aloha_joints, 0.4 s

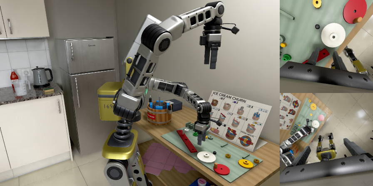R joints 158 11 -130 65 -25 106 -141, 391 -100 575, 0 0 -100, 0 -100 0, 110. L joints 71 28 -87 98 -108 87 37, 422 81 95, -1 0 -100, -55 -84 0, 44. Torso joints 464. Base. Camera 205 -955 712, -13 95 -30, 99 12 -2
[1.232, 0.487, -1.516, 1.707, -1.877, 1.511, 0.642, 0.40, 2.751, 0.189, -2.273, 1.134, -0.434, 1.856, -2.465, 1.00, 0.464, 0.000, 0.000, 0.000]

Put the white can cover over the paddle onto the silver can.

[1.203, 0.330, -1.535, 1.492, -1.910, 1.459, 0.593, 0.40, 2.751, 0.189, -2.273, 1.134, -0.433, 1.856, -2.465, 1.00, 0.464, 0.000, 0.000, 0.000]
